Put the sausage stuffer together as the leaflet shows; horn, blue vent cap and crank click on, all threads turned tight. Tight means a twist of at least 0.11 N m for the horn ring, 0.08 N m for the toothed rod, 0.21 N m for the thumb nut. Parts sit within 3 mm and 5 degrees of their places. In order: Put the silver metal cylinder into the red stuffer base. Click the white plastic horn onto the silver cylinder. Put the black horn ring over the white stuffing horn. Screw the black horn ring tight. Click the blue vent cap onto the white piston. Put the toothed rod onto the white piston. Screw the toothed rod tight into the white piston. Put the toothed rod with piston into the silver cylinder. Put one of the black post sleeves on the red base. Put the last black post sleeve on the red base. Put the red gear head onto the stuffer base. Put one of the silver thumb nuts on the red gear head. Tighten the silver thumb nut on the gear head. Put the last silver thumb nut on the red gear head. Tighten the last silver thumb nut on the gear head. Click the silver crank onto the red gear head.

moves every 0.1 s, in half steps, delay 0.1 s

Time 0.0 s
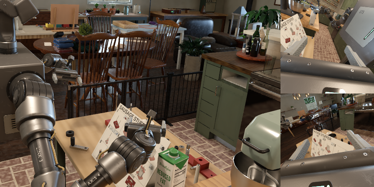C521 R513621499512507599599501488110e455643400 L420624595535507407408482464110e338649659

hold
R500496500 L500496500
R500486500e500488500 L500488500e500488500
R500472500e500472500 L500474500e500472500
R500460500e500458500 L500460500e500458500
R498450501e502452499 L498448501e501452502
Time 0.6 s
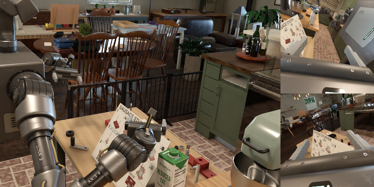C521 R513618499512507599599501488110e455639400 L420621595535507407408482464110e338645659

R498444501e504450499 L498444501e502452501
R500444500e504450499 L500444500e502452501
R500448500e502452499 L500450500e502452501
R500456500e498456501 L500456500e500454500
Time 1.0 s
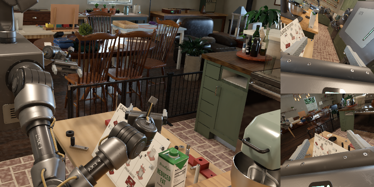C521 R513608499512507599599501488110e456629400 L420610595535507407408482464110e339636659

R500456500e498456501 L499456498e499454498
R500456500e498454501 L499454498e499454498
R500450500e500450500 L500450500e500450500
R500452500e500452500 L500452500e500452500
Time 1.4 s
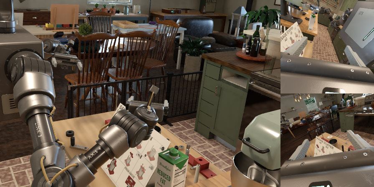C521 R513599499512507599599501488110e456620400 L420602595535507407408482464110e338627659

R500450500e500452500 L500452500e500452500
R500452500e500452500 L500452500e500452500
R500452500e500452500 L500452500e500452500
R500454500e500454500 L500454500e500454500
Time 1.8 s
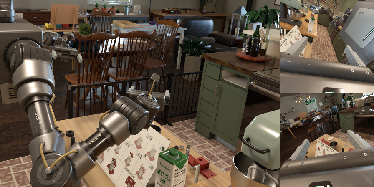C521 R513589499512507599599501488110e456611400 L420592595535507407408482464110e339617659

R500458500e498456501 L500458500e498456499
R500468500e494460502 L500468500e495458497
R498482501e494476502 L500482500e495472497
Le498490499
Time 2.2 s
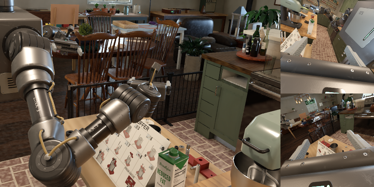C521 R513582499512507599599501488110e455603400 L420585595535507407408482464110e338609659

hold
R502498499
hold
hold
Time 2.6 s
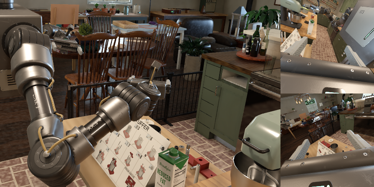C521 R513582499512507599599501488110e455604400 L420585595535507407408482464110e338610659

R503500503495502512500
R509502510490506524500 L498498501
R516506518483512542500
R522508525477516557500
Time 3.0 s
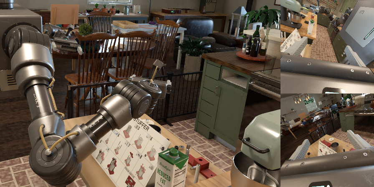C521 R514582500513512598598511486110e459600399 L420585595535507407408482464110e338609659

R526510526475522564500
R528510523475528565500
R525516522475534564500 L500500500
R523518521476534561500
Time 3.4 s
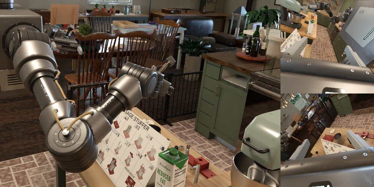C521 R519584505518534592583546467110e470583398 L420585595535507407408482464110e338610659

R517518516481530549500
R512516511486524537500e528380496
R509516508488522531500e515336496
R509516504488522531500e513304511 Le500500500
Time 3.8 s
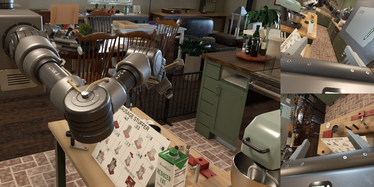C521 R522588508521551583557562447110e476558397 L420585595535507407408482464110e338609659

R510522507486528537500e526318540
R513532511482538545500e538360566
R516534520479546550500
R518542518479552550500
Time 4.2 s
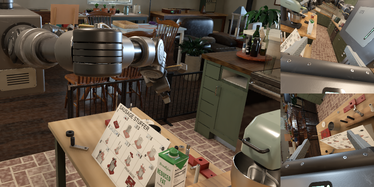C521 R525592509522565572527567431110e483527407 L420584595535507407408482464110e338609659

R519542515480556547500
R517542514479558543500
R505548532479556537500
R491560557483546528500
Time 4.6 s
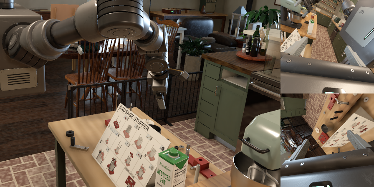C521 R528601513523581554480558421110e492512428 L420585595535507407408482464110e338609659

R478566577489530518500
R472562583496514507500
R474546570
R478532548
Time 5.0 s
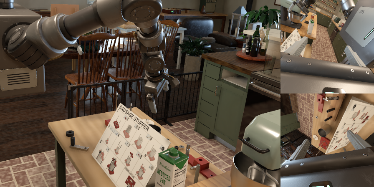C521 R524613527523587544460550423110e501511451 L420585596535507407408482464110e338609659

R488516522
R494506508
hold
hold
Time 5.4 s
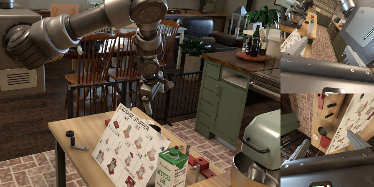C521 R522616532523586545460550423110e503512455 L420585595535507407408482464110e338609659

hold
B501500505
B505500515
B509500529
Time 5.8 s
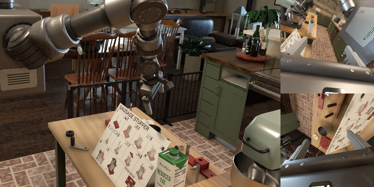C521 R522616533523586545461550423110e504512458 L420584596536507407409482463110e336609659

R502500506 B512500541
L500502508 B515501552
R500500506 B519501562
B521501569
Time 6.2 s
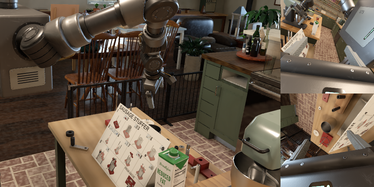C521 R524616556517586547471550419110e517512481 L414585605548507412414482452110e321609656

R499500502 B523502575
B524502579
B524502580
B524502578
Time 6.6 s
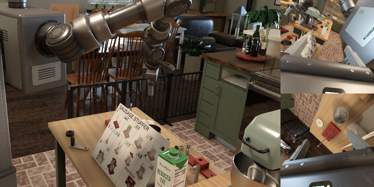C521 R519616595506586550490550414110e529512522 L401584618566507425427482434110e299609648

B523502574
R497498497 B522502570
B519501562
B516501552
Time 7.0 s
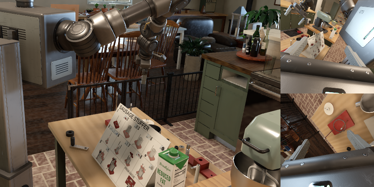C521 R507616631495587550508550414110e532512560 L386585629580507441442482420110e281609636

R501498496 B512501542
B509501531
R503498495 B505500516
R505498494 L503498497
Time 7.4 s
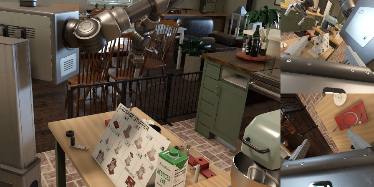C521 R497616648490587549518550415110e531512577 L378585633586507450452482414110e274609630

R505500494
hold
hold
hold
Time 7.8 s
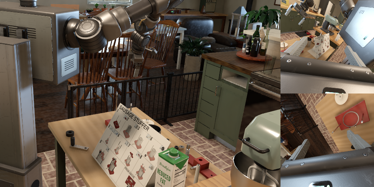C521 R498616648490586549518550415110e531512576 L378584633586507450452482414110e274609630

hold
hold
L501500498
hold
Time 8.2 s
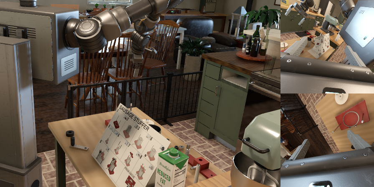C521 R497616648490587549518550415110e531512576 L378585633586507450452482414110e274609630

hold
hold
Re493492504
Re481478512
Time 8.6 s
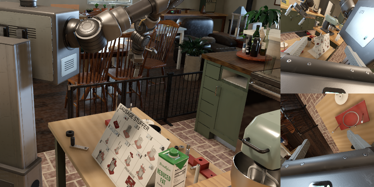C521 R498616648490586549518550415110e531512577 L378585633586507450452482414110e274609630

Re467464522
Re460460526
R499500498e468470520
R503506482504500501500e504500491
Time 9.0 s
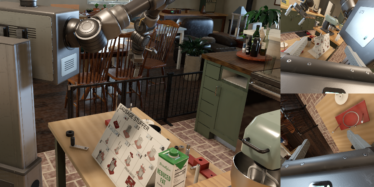C521 R498616648490587549518550415110e524506581 L378585633586507450452482414110e274609630

R508514464511500503500e549536453
R520528434518500505500e590574407
R526538409524500505500e606602370
R530544396529500506500
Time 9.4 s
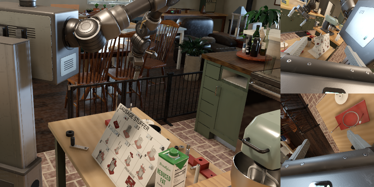C521 R499619640488582556517557420110e538517566 L378585633586507450452482414110e274609630

R527542399529500506500
R521532421522500504500
R515522444515500502500
R514518461513500501500
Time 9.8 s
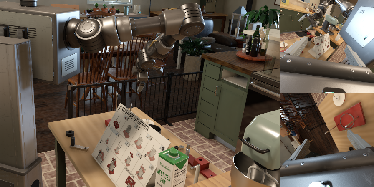C521 R505627622486571569515570430110e549539535 L379584632586507450452482414110e274609630

R515518466511500503500e498572399
R519520465511500503500e492546423
R543524469511500503500e492508459
R576532476512500499500e496482487
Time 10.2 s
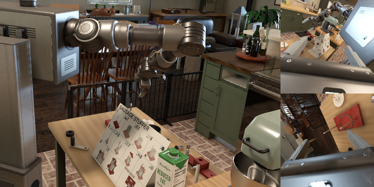C521 R508630615484565574514576436110e548548520 L378585633586507450452482414110e274610630

R600530507505500496500e498496494
R604524537498500492500e498544480
R587512550491502492500e489612449
R567506539488502493500e482640451
